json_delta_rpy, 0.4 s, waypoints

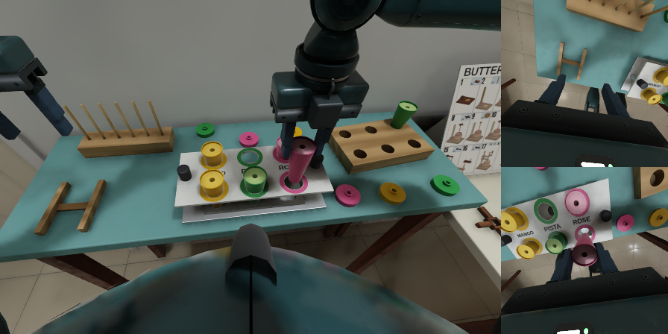R 363 -84 161, 0 1 -100, 12 -99 -1, 43. L 369 329 197, 0 1 -100, 12 -99 -1, 68. Base. Head 0 50. Camera 106 0 418, 64 0 -77, 0 -100 0

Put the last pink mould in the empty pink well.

{"right": {"position": {"x": 1.1, "y": -1.3, "z": -9.9}, "grip": 0.35}, "left": {"position": {"x": 0.1, "y": 0.0, "z": -0.1}}, "base": {"forward": 0.0, "left": 0.1, "turn_left": 0.0}}
